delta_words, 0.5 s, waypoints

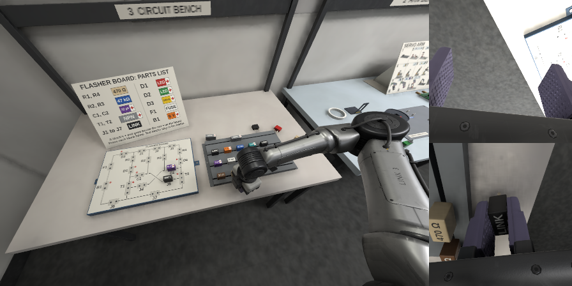R 109 539 213, 0 100 0, 48 0 -88, 17. L -564 293 66, 0 100 0, 43 0 90, 94. Base. Head -25 52. Camera 557, 0 79 62, 100 0 0

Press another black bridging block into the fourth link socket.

R left 58 up 51 away 1 cw 2 close 17 L right 0 B500500500
